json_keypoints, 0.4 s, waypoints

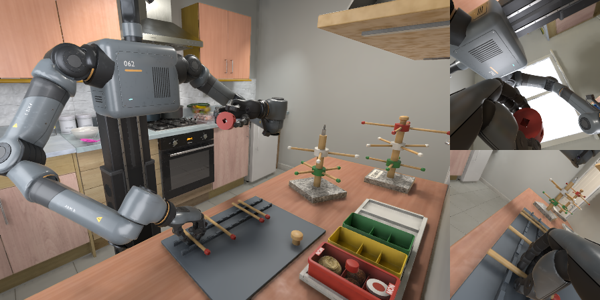R 429 -93 30, 3 18 -98, 15 97 19, 12, tips 17 33 124, 25 61 125, 6 61 125, -13 40 66. L 418 80 349, 25 -95 -17, 93 28 -23, 46, tips 17 -15 123, 26 -77 125, 6 -77 124, -14 -43 56. Base. Camera 872 -457 474, -62 72 -30, 76 65 0
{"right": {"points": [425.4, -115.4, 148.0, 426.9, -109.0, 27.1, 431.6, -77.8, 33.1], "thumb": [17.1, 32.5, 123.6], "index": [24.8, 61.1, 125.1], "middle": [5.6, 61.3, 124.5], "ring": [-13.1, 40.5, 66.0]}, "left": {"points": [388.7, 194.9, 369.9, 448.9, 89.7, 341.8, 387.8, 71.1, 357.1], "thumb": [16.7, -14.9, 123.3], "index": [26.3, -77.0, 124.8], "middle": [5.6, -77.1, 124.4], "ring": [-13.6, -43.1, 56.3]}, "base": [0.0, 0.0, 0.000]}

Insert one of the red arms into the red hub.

{"right": {"points": [425.4, -115.4, 147.6, 427.3, -105.6, 27.3, 431.1, -81.0, 32.1], "thumb": [17.1, 37.0, 123.6], "index": [23.8, 54.1, 125.1], "middle": [5.6, 56.5, 124.5], "ring": [-13.2, 40.5, 66.6]}, "left": {"points": [388.6, 194.8, 370.0, 441.8, 87.6, 343.6, 394.6, 73.2, 355.4], "thumb": [22.5, -55.9, 110.3], "index": [24.3, -54.4, 119.7], "middle": [5.6, -55.6, 117.3], "ring": [-13.5, -43.2, 56.2]}}
